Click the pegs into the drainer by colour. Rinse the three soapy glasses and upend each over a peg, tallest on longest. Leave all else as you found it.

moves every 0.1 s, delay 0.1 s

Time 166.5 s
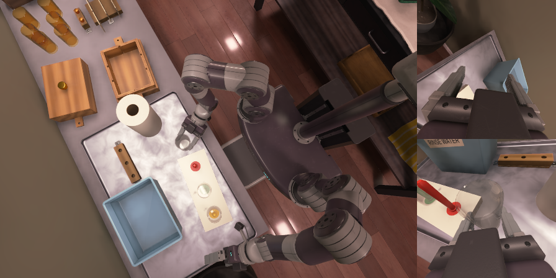C581 R470770284452555432419502559060e491670325 L505733171432563462427438527094e571637216

R501499500500500500490
hold
hold
hold
hold
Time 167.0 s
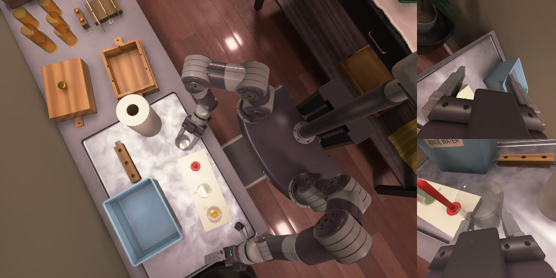C581 R470770284452556432419502559060e491669325 L505733171432563462427438527094e571637216

R501490501500502500500
R499480500500505498500 L501499501
R491472497501507496500 L500499501500501500500
R482468492501508495500 L498499502500502500500
R473465487501509494500 L496500503500503501500
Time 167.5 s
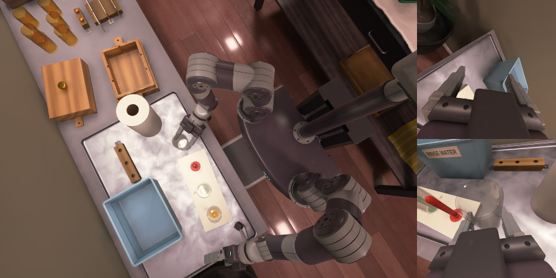C581 R467762283450558436424505565060e495661322 L505733171432563462427438528094e571637216

R468464483502509493500 L494500504500504501500
R466463480502510493500 L493500505500504501500
R466462477502511494500 L493499505500504501500
R469461475502512495500 L493499505500504501500
R473460473502512495500 L493499505500504501500
